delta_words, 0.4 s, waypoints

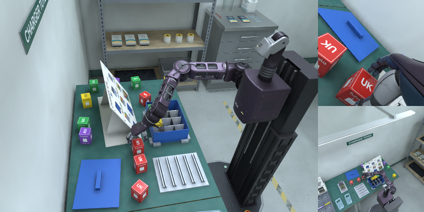R -50 921 805, -2 100 -1, -95 -3 -30, 58, tips 13 3 105, 20 75 105, 5 74 105, -8 34 55, -18 33 50. Base. Camera 998, 4 65 76, 100 -6 0

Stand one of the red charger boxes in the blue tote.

R down 5 near 1 tipaway 0 close 10t500504500i500492500m500497500l500500499 B500500500
